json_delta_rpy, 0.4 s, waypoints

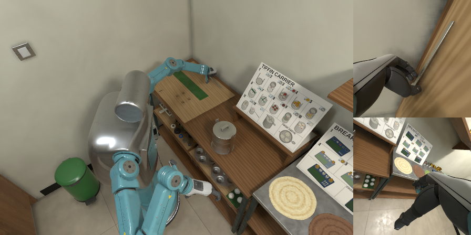R 401 -313 1052, 0 0 -100, 100 0 0, 96, tips 15 -12 123, 21 106 124, 4 106 125. L 501 764 778, -17 44 -88, -84 -53 -10, 24, tips 15 -27 125, 24 -66 125, 7 -66 125. Base. Camera 389 -669 1947, -9 65 -75, 100 4 -9

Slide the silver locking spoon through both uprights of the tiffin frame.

{"right": {"position": {"x": 0.3, "y": 0.0, "z": -0.3}, "thumb": {"thumb_x": 0.0, "thumb_y": 0.1, "thumb_z": 0.0}, "index": {"index_x": 0.0, "index_y": -0.1, "index_z": 0.0}}, "left": {"position": {"x": 1.2, "y": -0.6, "z": -4.2}, "rotation": {"roll": 0.0, "pitch": -0.1, "yaw": -0.1}, "grip": 0.16, "thumb": {"thumb_x": -0.4, "thumb_y": -5.9, "thumb_z": -0.1}, "index": {"index_x": -0.3, "index_y": 4.2, "index_z": -0.1}, "middle": {"middle_x": 0.0, "middle_y": 5.0, "middle_z": 0.0}}, "base": {"forward": 0.1, "left": 0.2, "turn_left": 0.0}}
